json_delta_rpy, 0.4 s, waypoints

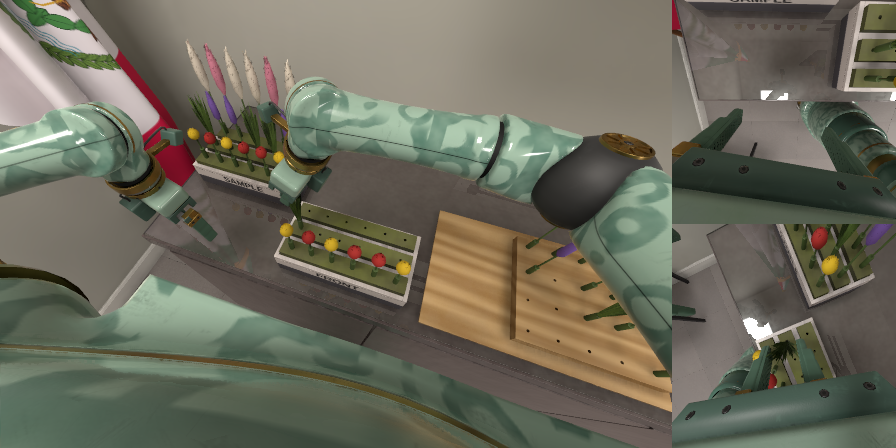R 384 196 229, 7 34 -94, 98 -20 1, 34. L 276 374 202, 6 -2 -100, -24 -97 0, 110. Base. Camera 114 21 640, 48 16 -86, 31 -95 0

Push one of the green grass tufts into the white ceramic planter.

{"right": {"position": {"x": -0.3, "y": 0.1, "z": -10.4}, "grip": 0.27}, "left": {"position": {"x": 0.0, "y": -0.3, "z": 0.1}}, "base": {"forward": 0.2, "left": 0.1, "turn_left": 0.0}}
